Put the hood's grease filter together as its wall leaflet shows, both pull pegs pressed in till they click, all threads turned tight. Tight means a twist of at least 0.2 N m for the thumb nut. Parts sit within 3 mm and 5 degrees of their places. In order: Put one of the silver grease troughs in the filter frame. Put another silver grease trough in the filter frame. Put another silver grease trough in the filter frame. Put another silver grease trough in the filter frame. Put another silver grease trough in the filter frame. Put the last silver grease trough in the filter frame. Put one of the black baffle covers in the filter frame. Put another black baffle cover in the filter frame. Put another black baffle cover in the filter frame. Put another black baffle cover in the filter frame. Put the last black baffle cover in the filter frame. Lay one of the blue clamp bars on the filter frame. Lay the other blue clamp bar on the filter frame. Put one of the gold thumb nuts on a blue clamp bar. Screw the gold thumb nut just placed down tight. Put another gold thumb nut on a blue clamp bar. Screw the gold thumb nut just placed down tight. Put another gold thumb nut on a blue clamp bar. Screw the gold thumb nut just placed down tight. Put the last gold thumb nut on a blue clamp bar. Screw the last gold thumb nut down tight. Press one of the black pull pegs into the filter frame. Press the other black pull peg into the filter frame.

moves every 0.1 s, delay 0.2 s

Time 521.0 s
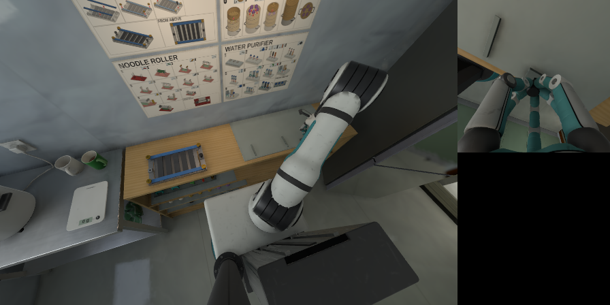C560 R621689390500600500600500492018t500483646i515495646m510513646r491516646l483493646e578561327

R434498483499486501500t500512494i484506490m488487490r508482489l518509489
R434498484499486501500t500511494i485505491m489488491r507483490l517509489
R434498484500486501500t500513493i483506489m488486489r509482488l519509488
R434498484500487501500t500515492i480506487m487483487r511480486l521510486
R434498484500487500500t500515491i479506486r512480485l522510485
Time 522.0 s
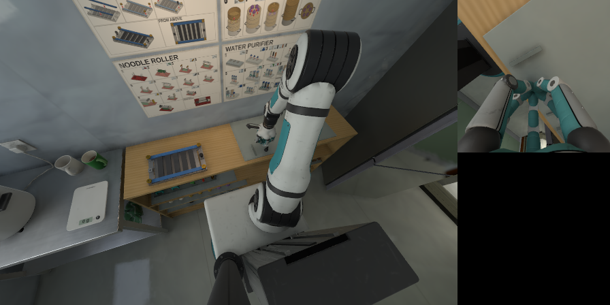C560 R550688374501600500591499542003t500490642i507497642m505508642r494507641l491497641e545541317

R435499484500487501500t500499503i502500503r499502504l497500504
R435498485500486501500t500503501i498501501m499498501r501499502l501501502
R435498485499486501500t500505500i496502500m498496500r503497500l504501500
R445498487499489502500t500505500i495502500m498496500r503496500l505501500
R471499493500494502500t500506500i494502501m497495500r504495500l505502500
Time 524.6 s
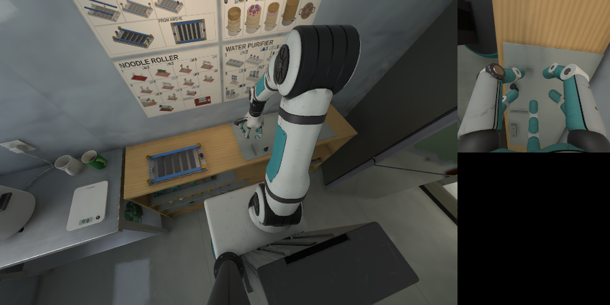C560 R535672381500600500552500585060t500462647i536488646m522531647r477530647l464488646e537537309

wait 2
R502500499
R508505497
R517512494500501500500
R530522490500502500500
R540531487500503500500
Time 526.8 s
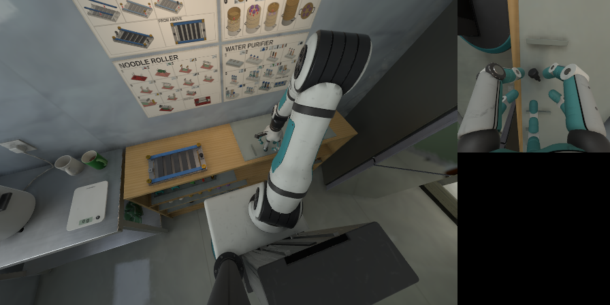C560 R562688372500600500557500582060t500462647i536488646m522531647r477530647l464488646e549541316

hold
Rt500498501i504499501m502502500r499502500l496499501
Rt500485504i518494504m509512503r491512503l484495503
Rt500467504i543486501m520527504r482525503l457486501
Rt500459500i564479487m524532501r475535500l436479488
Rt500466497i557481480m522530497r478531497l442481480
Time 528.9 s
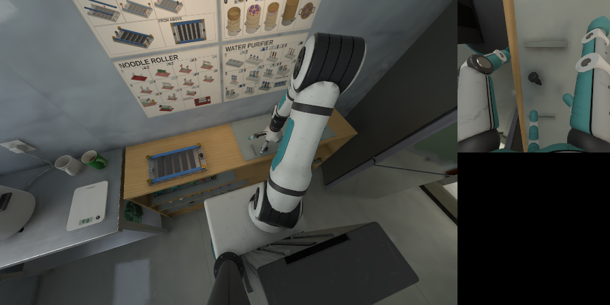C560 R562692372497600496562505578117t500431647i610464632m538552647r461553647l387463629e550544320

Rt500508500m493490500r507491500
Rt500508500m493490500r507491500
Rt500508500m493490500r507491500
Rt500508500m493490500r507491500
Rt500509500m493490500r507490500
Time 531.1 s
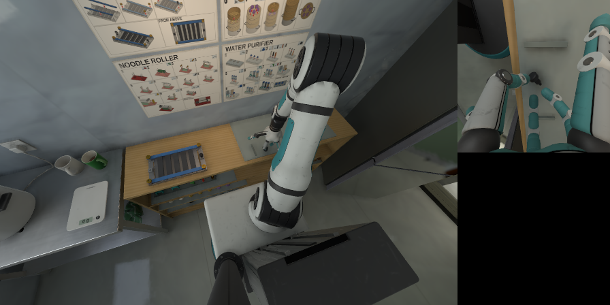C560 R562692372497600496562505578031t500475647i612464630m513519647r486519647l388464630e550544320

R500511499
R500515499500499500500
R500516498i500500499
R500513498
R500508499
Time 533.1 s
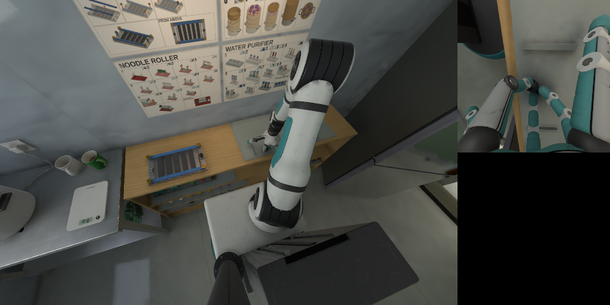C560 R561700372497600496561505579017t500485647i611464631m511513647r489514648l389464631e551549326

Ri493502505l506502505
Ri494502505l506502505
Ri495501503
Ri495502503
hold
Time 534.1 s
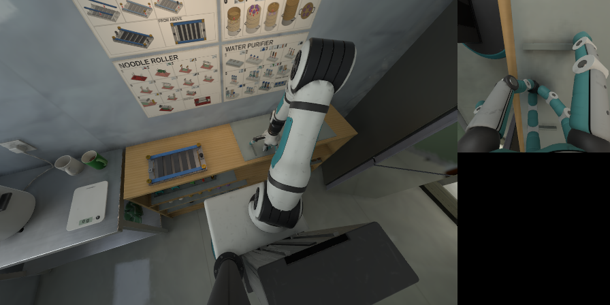C560 R561699372497600496561505579013t500487645i594470643m510510646r489511647l400468640e551548325

R500487500
R500492500
hold
R500499499
hold
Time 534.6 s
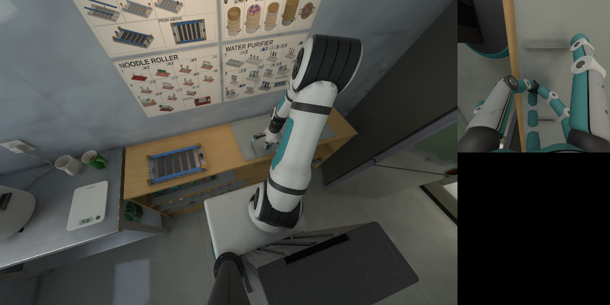C560 R561694372497600496561505579013t500487645i593470644m511510646r489511647l400468640e550545322

R501498499
R502494499499504502500
R503490500498508504500
R504489500498510505500
R506491500497512505500
R508492501497513507500
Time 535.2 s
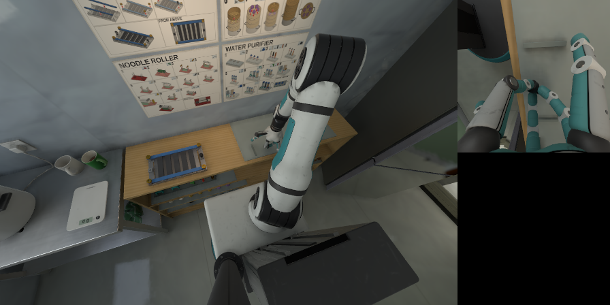C560 R562692372493600495566509574013t500487645i593470644m511510646r489511647l400468640e551545321

R509492502497515508500
R511492501497516508500
R513493501497515508500
R514493501497515509500
R515493502498516509500
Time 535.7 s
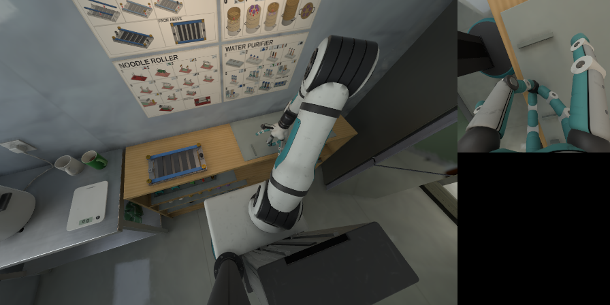C560 R566687373478597493582522553013t500487645i593470644m511510646r489511647l400468640e556545320

R516494502498516508500
R516495501498515508500
R517495502499515509500
R518495502499515509500
R519496502500515509500
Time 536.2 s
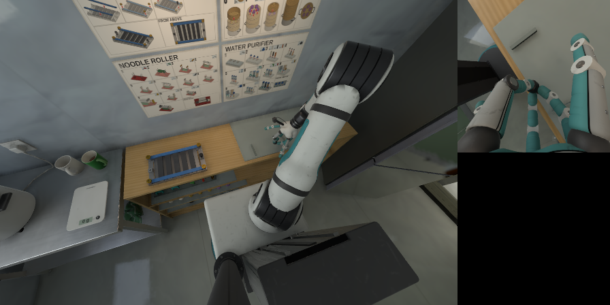C560 R575684374460591499589539525013t500487645i593470644m511510646r489511647l400468640e566548319

R519496502500516509500
R519496502500516508500
R519497502500515508500
R520497502501515509500m492495496r507493494
R521498502502516509500
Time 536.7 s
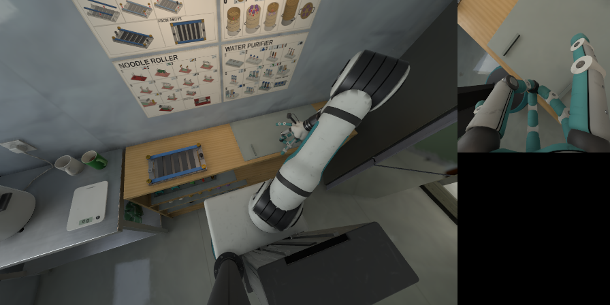C560 R584682376448585511585552502013t500488645i593470644m511510646r489511647l400468640e574551318

R521499502502516508500
R520499502502516508500
R519499502502516508500
R520500502503516507500
R519501502503515507500
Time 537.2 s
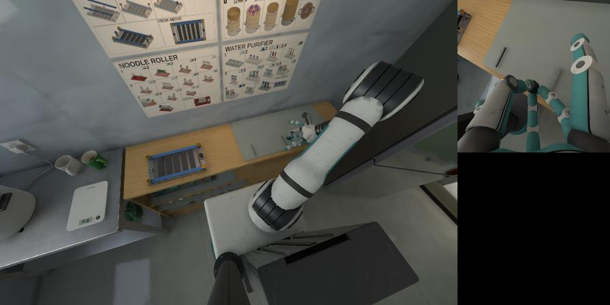C560 R595682378441575530573565480013t500488645i593470644m510510646r489511646l400468640e583556316

R519501502504515508500
R518501502504516507500
R518501502504517507500
R517502501504516507500
R516503501504516506500
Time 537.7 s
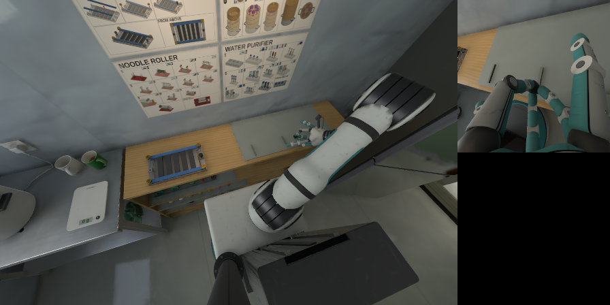C560 R606682381444563553552577464013t500488645i593470644m510510646r489511646l400468640e592561312

R515503502505516505500
R513503502505516505500
R513504501505517506500
R512505501505517505500
R511505501506517504500
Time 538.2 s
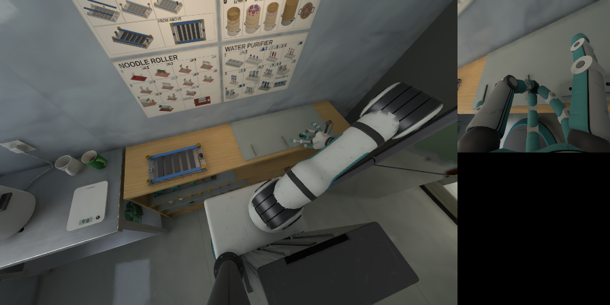C560 R615684382457552573531585458013t500488645i593470644m510510646r489511646l400468640e597564309

R509505501506517504500
R508506501505516504500
R507506500505515504500
R505507500504513503500t500507496m492494495
R504508500504511501500
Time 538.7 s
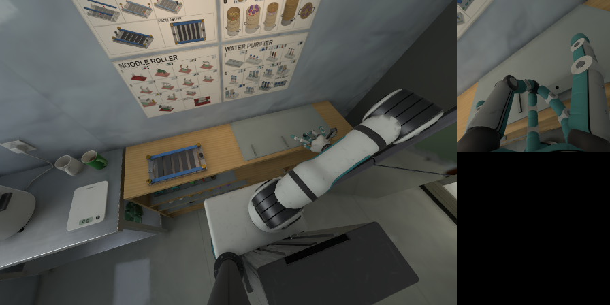C560 R621687384477541588512591460013t500488645i593470644m510510646r489511646l400468640e601567308

R502509500504510501500
R500509499503509501500
R500505500
R499501500
R499499499500500500500
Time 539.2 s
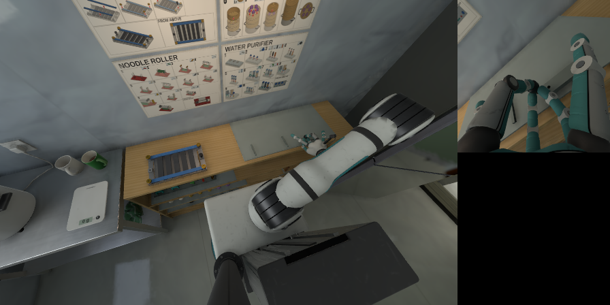C560 R623692384491536593504593464013t500488645i593470644m510510646r489511646l400468640e602572310

R499499499
hold
hold
R497499500
R497499501
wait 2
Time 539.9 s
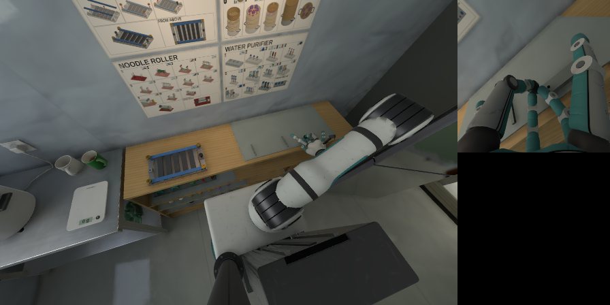C560 R623692384491536593504593464013t500488645i593470644m510510646r489511646l400468640e602572310

hold
R501499501
R504500503
R508502506
R510503507
R508503505
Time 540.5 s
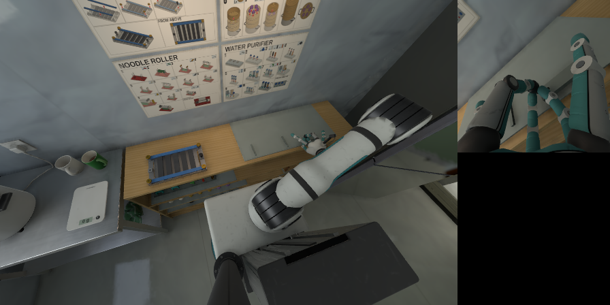C560 R625692386491536593504593464013t500488645i593470644m510510646r489511646l400468640e603573311

R504503503m492493494r508494495
R501504501
R500504500
R500503499
hold
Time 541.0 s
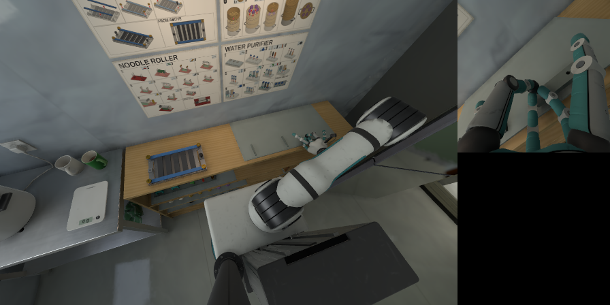C560 R627694387491536593504593464012t500488645i593470644m510510646r489511646l400468640e604575312

R499501500
R499500500
hold
hold
R499500500
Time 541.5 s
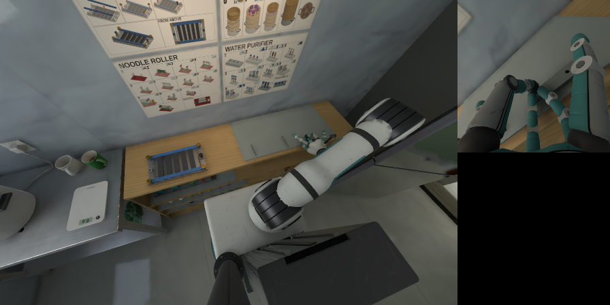C560 R627695387491536593503593464012t500488645i593470644m510510646r488511646l400468640e604576312

R499502500
R499503500
R499503500
hold
hold
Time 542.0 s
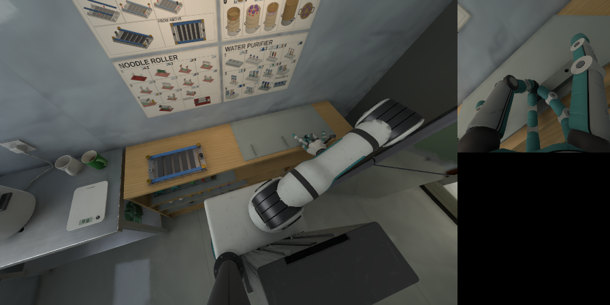C560 R627697387491536593503593464012t500488645i593470644m510510646r488511646l400468640e605577313

hold
Rt500503498m496496497r504498498
R500499499t500499500m500499500r500499500
Rm500501500r500501500
Rm501501500r499501500
Rt500500499r499501500
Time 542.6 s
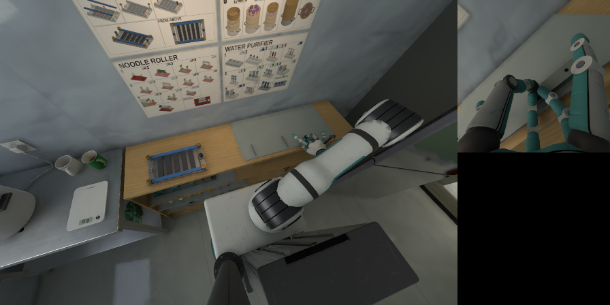C560 R627697387491536593504593464013t500487645i593470644m510510646r488511646l400468640e605577312

Rt500499500m501501500r499501500
hold
Rt500499500i501500499l499500499
R499499499t500496501i510497493m501503500r500503500l493498495
R499499498t500495501i513496492m501504500r501503500l492497494
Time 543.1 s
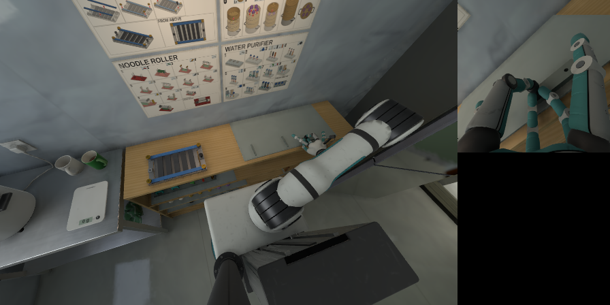C560 R627697387491536593504593464017t500485645i593470644m511512646r487513647l400468640e605577312

R500498496t500495501i513496491r501503500l492497493
R500498493i510497492r500502500l494498495
R500497490t500497500m502503500r499503500
R500495488i506498494
R501492488t500497500m502503500r498503500l496499496
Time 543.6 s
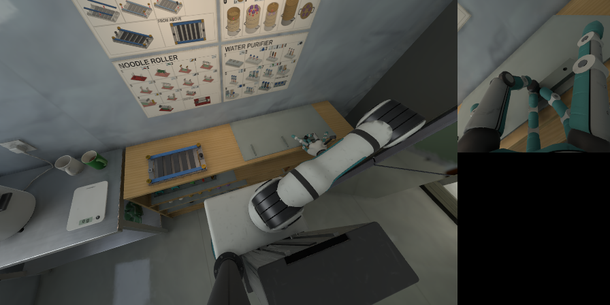C560 R627696385491536593504593464025t500479646i606466636m512516646r488516646l392465634e605577311

R500489490t500497500i506498494m502503500r498503500l497499497
R500488494499496502500t500497500m502503500r498503500
R501490498496490505500l496499496
R502493501493486507500i505498495l497499497
R501494501492485507500l497499497
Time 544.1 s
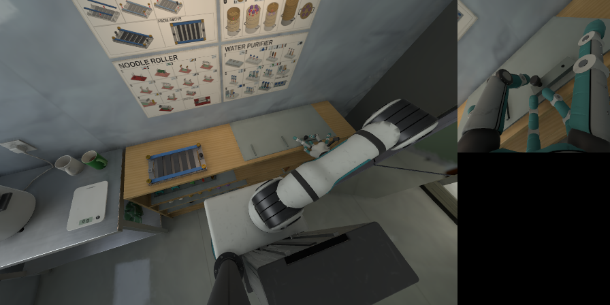C560 R628692381487537592503593463034t500475646i607465634m515520646r485520646l390464631e605573307

R500493501491486506500i505498495
R500493502489487505500
R500493503488487504500
R500493503488487502500i502500498
R500493502487488501500
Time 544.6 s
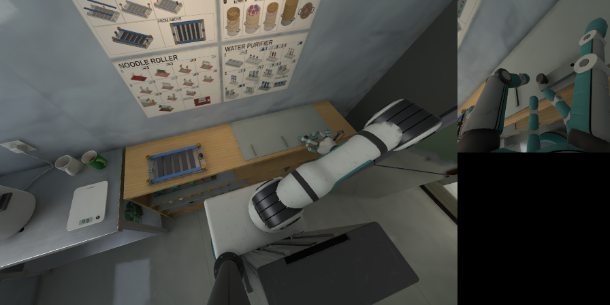C560 R628689381462547580503587450036t500475646i608464633m516521646r485521646l389464631e605572307

R499493503487489500500
R499494504486491498500i506498495
R499494504486491497500
R499493504486492496500
R498493504486493494500
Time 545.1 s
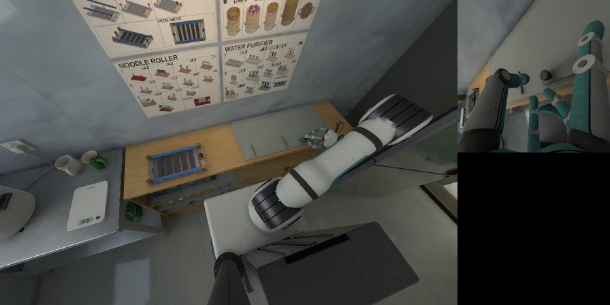C560 R627687382446565554516570431036t500474646i608465634m516521646r485521646l389464631e601572312

R498492505487493493500
R498492505487494492500i502499498
R498494505488495491500
R498496505488496489500
R497498505489497488500
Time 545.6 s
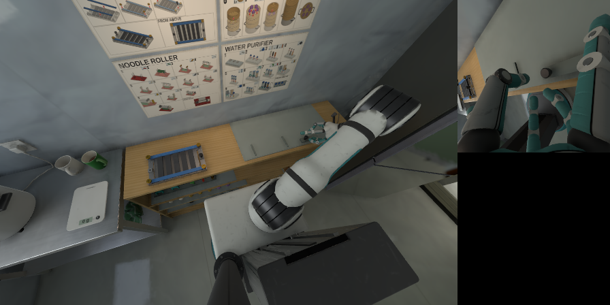C560 R627684384449580531530551419036t500474646i612464630m516521646r485521646l389464631e596569316

R497498506490497488500
R497499505491498487500
R497498506492499486500
R497498506493499485500
R497499506494499484500
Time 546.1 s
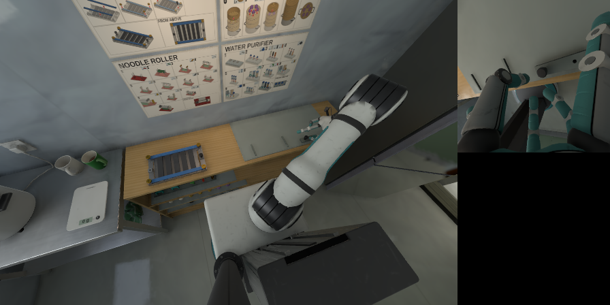C560 R627684386466593511543526414036t500474646i613463629m516521646r485521646l389464631e589566322

R497498506495500483500
R496498506497500483500
R497499504498500487500
hold
R500499499500500498500
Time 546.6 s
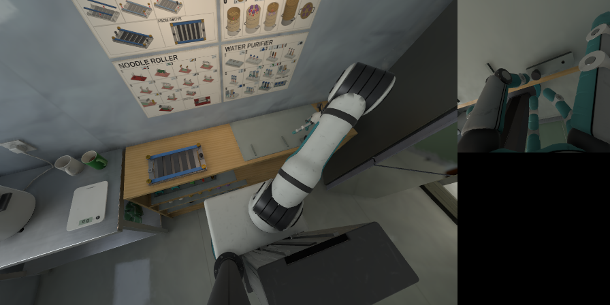C560 R627684390497600500548502412036t500474646i613463629m516521646r485521646l389464631e578560325

hold
hold
Rt500496501i499501501m502503501r498503501l499500499
Rt500481505i492503506m510515505r489515505l506502504
Rt500460506i483506513m524533506r476533506l515505511
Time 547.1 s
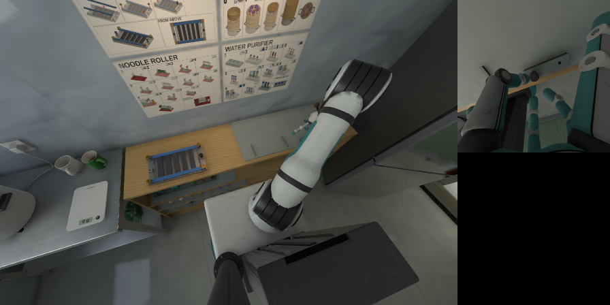C560 R627684390500600500548500412037t500474646i613463629m516521646r484521647l389464631e578560325

Rt500447501i477507514m532544500r468544500l521507513
Rt500457496i480506511m527538495r473538495l517505509
Rt500474494l509503503
Rt500488496m507510496
hold
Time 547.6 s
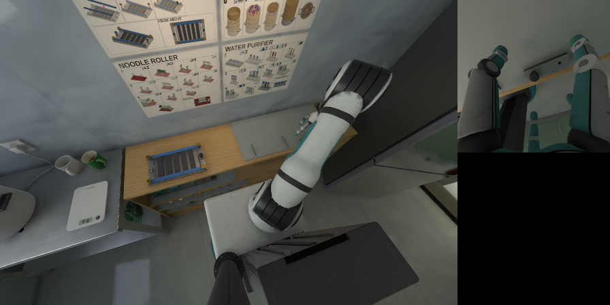C560 R627684390500600500548500412156t500414648i587471645m550569648r450569648l415473649e578560325

hold
R499499498500502500500t500511500i496502501m498497500r501498500l502500500
R499499498500503500500t500514500i493503501m496494500r503495500l506502500
R499498498500504500500i490503500m495492500r505492500l509503500
R500498498500503500500t500507500i489503500m494492500r506492500l510503500
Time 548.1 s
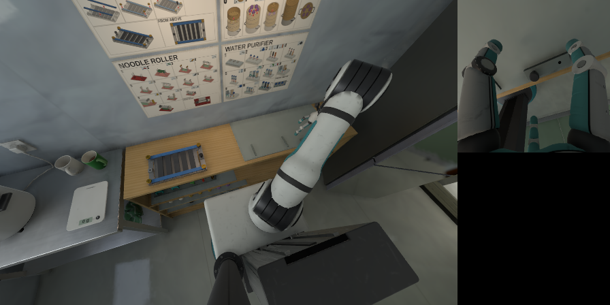C560 R627684390500600500546500411153t500419647i582473647m550569647r449570647l417473647e578560325

R500499498500502500500t500506500i490503500m494492500r506492500l510503500
Ri490503500m494492500r506492500l510503500
Rt500504500i490503500m494491500r506492500l510503500
Rt500505500i490504500m493491500r506492500l510503500
Rt500506500i489504500m493491500r506492500l510503500
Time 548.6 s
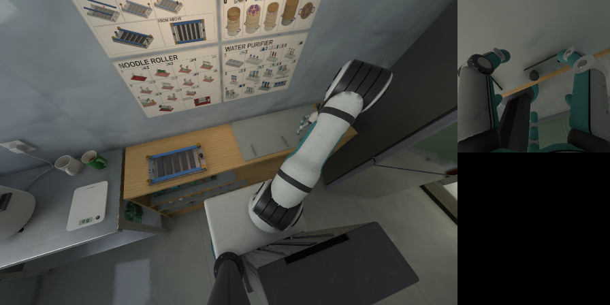C560 R627684390500600499543500410128t500428647i568478647m542558647r457559647l432478647e578559325

Rt500507500i489504500m493491500r506492500l510503500
R499498498t500507500i489503500m493491500r506491500l511504500
R500498498t500508500i489503500m493490500r507491500l511504500
Rt500508500i489503500m493490500r507491500l511504500
Rt500508500i489504500m493490500r507491500l511503500
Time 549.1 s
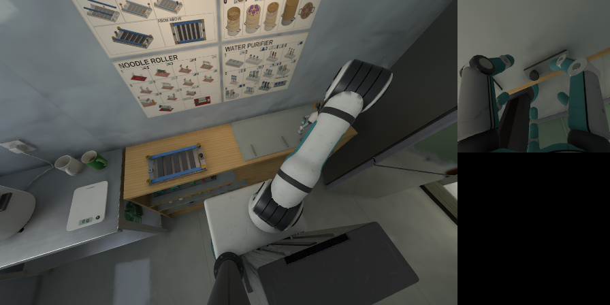C560 R627684390500600499543500410097t500439647i550484647m531543647r467545647l448483647e578559325

Rt500509500i489504500m493490500r507491500l511503500
Rt500510500i489504500m493490500r507490500l511504500
Rt500511500i489504500m493491500r507490500l511504500
Rt500511500i488504500m493491500r507490500l511504500
Rt500511499i494502499m497495499r507490499l511504499
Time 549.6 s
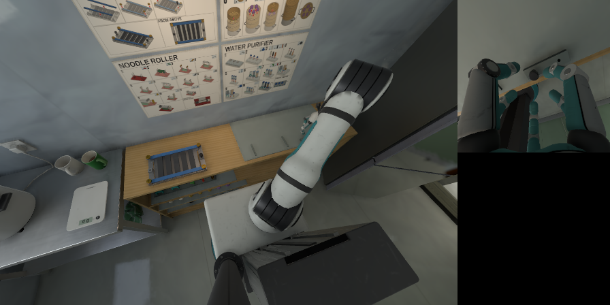C560 R627684390500600499543500410064t500453647i534489647m520528647r478531647l464489647e578559325

Rt500511499i494502499m497495499r504494499l506502499
Rt500511500i496501500r503495500l505501500
Rt500511500i497501500r502497500
Rt500502499i495502498m497496498r504495498l506502498
Rt500501500i499500500m500500501r501499500l501500500
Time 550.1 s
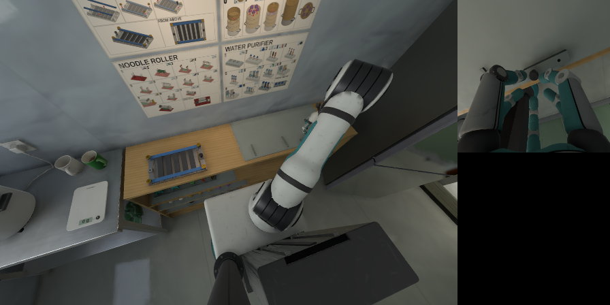C560 R627684390500600499543500410039t500471647i525492647m516521646r484521647l475492647e578559325

R499505499501501500500t500502500m500500501
R499514499501503500500t500504499i497501499m499498499r502497499l503501499
R500522498500503500500t500508497i490503495m494492495r506492495l510503495
R500526499500503500500t500501500i501500500m500500501r499501500l499500500
R500522499m502503502
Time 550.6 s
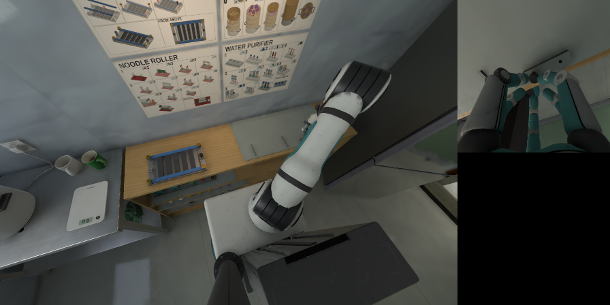C560 R627689390500600500540500408029t500475645i520493645m513518645r488517645l480493645e579562327

R499515499i506498503
R499507499t500499501
hold
hold
hold
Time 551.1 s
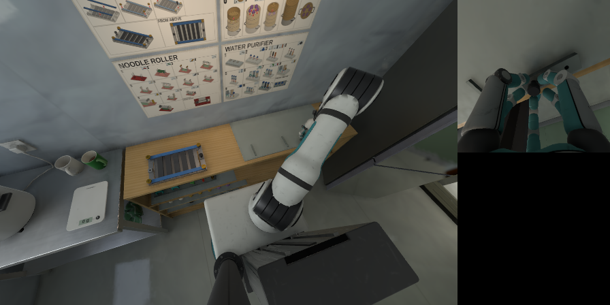C560 R627697390500600500539500408035t500474646i524492647m515521647r485520646l476492646e581566329

Rt500503500i497501500m498497500r502497500l503501500
Rt500505500i495501500m497496500r503496500l504501500
Rt500505500m497496500
Rt500505500i495502500m497496500r503496500l504501500
Rt500505500i495502500m497496500r503496500l504502500
Rt500505500i495502500m497496500r503496500l504502500
Rt500500499i499500500r501500500l505502500
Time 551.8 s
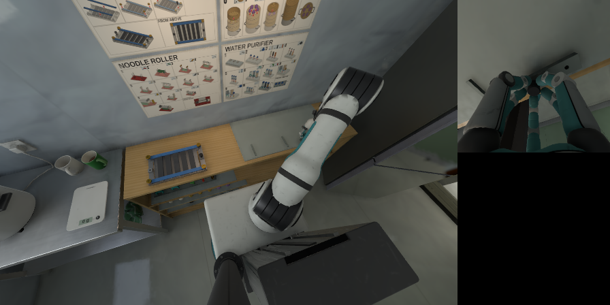C560 R627697390500600500539500408025t500480647i519494647m512517647r488516647l480493646e581566329

Rt500502499i497501498m498497498r502497498l502500499
Rt500509495i488504493m492490493r508490493l510503494
Rt500515492i479507487m487483487r513483488l518506488
Rt500518490i476508484m485480484r515480485l522508485
hold
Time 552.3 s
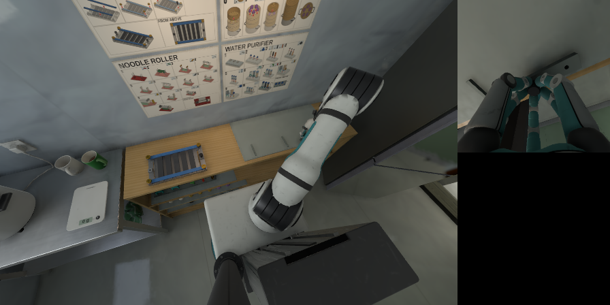C560 R627697390500600500539500408019t500483646i517495647m510514647r489514646l483494646e581566329

R499497499t500516491m486480485l521507486
R499495499
R499491498
R499487498
R493485497500499500500
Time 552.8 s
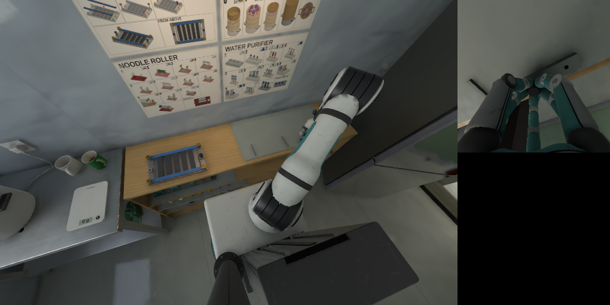C560 R627696390500600500539500408018t500484646i516495646m510514646r490514646l484495646e581566329

R484485495500497500500
R470487493500494500500
R455491490500491500500
R443495487500488500500
R436497484500486500500
